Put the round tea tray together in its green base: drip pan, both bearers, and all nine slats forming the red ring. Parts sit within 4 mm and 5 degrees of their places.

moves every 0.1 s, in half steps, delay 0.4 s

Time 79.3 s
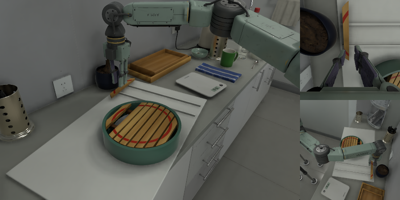C534 R472599438501600499589499454025e561537423

hold
hold
R499512498
R499524498
R499532498498500501500
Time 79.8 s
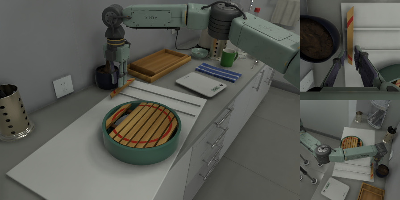C534 R471602441500600500589500454025e559538422

R499528498
R501518497
hold
R500500500
R500500500500500500486
hold
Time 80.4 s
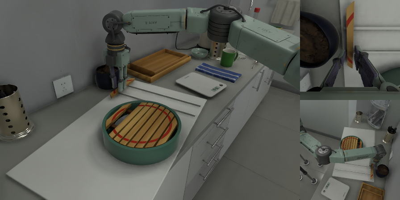C534 R471607440500600499589500454025e559541423

hold
hold
hold
hold
R500498500500500500492
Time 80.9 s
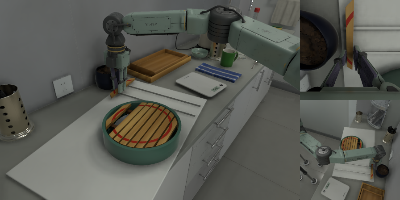C534 R471608440500600499589500454021e560541423

R501490496
R501478489
R504466469
R508460447
R510462423
R512466410
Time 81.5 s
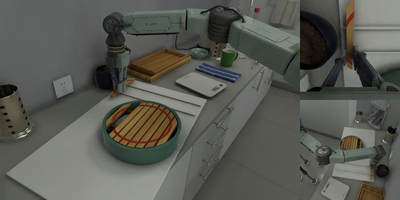C534 R471607440500600499589500454017e560541423

R513468401
R513472399e503480497
R513476401
R513482399
R512486397
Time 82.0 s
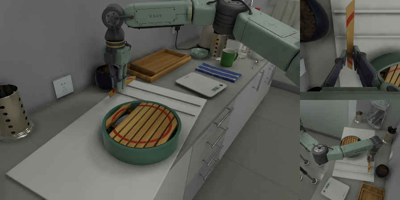C534 R473598424499600500589501454017e564533423

R513490399
R513492405
R513492411
R509496432
R505500458
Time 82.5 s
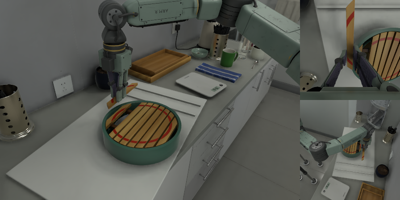C534 R476593400500600500589500454017e564527422

R503506482
R500510494
R500510500
hold
hold
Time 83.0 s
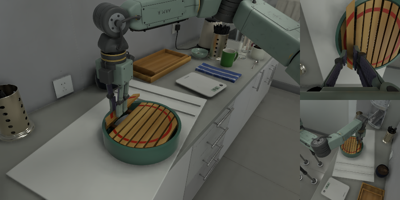C534 R479591377500600500589500454017e560524419

hold
R498510501502500499500
R498520501502498499500
R500522500
R500518500500500500510
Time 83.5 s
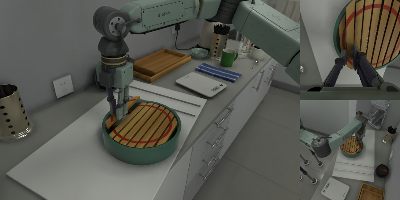C534 R479593377500600499589500454017e559525419

R500510500500500500505
R500504500
hold
hold
hold
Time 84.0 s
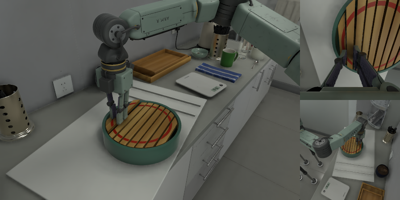C534 R479597377500600500589500455018e558526419

R502490499
R506478498500500500515
R521460495
R539446489500500500539
R560438484e548466511
R572442482500500500536e552482516
R558458485e541494516
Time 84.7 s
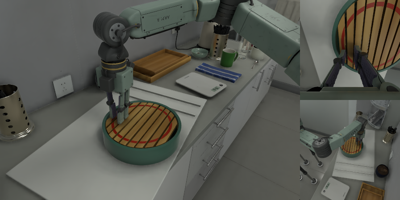C534 R479595377500600500589500455022e559525419

R539474489
R517488494
hold
hold
hold
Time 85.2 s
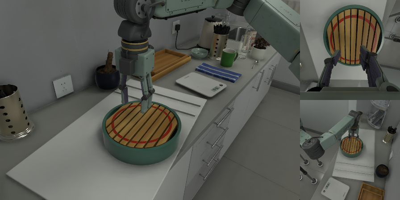C534 R494581373499600501589501455060e570519422

hold
hold
hold
hold
hold
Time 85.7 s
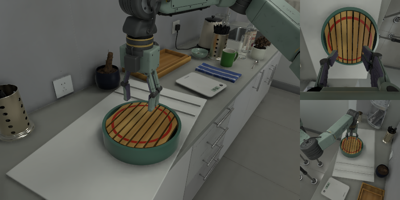C534 R496580372500600500589500455070e572519422

hold
hold
hold
hold
hold
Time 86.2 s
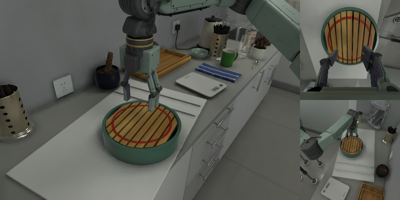C534 R496580372500600500589500455070e571519422

hold
hold
hold
hold
hold
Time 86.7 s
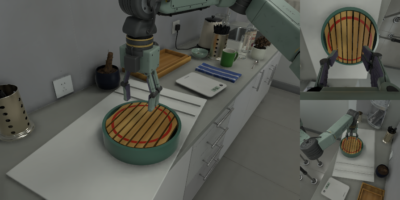C534 R496580372500600500589500455070e571519422

done
